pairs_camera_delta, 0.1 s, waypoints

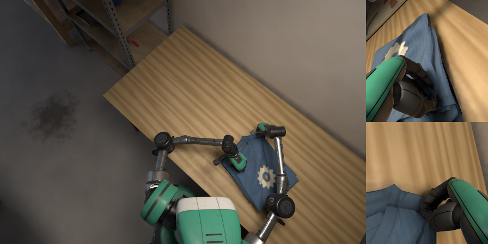R 436 86 1239, 6 62 78, 0 -78 62, 0, tips 17 47 121, 23 57 126, 5 56 124, -13 51 122, -28 53 109. L 277 242 1188, -1 32 95, -73 -65 21, 25, tips 15 -28 124, 21 -67 125, 4 -70 125, -13 -67 122, -28 -69 109. Base. Camera 2077, 0 -31 -95

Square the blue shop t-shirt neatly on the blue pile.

R: position x=+0 y=+0 z=-1 rotation rx=+0.6 ry=+0.1 rz=+0.0 thumb thumb_x=+5 thumb_y=+33 thumb_z=-22 index index_x=-4 index_y=-26 index_z=-13 middle middle_x=+0 middle_y=-11 middle_z=-5 ring ring_x=+0 ring_y=+1 ring_z=+0 little little_x=+0 little_y=+1 little_z=+0 | L: position x=-3 y=-3 z=+1 grip=-25 thumb thumb_x=+2 thumb_y=-27 thumb_z=-9 index index_x=+0 index_y=+16 index_z=-4 middle middle_x=+0 middle_y=+9 middle_z=-2 ring ring_x=+0 ring_y=+5 ring_z=+0 little little_x=+0 little_y=+5 little_z=+0 | base forward=+0 left=+0 turn_left=+0.0
